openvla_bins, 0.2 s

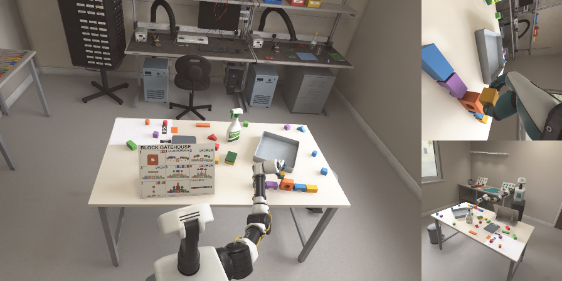R 414 199 1614, 56 64 52, 2 -64 77, 31, tips 15 23 125, 24 69 125, 6 69 126, -10 43 56, -22 42 51. Base. Camera 1256, 10 -77 -63

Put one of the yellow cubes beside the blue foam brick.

99 131 132 128 128 128 41 128 128 128 128 128 128 128 128 128 128 128 128 128 128 128 128 128 128
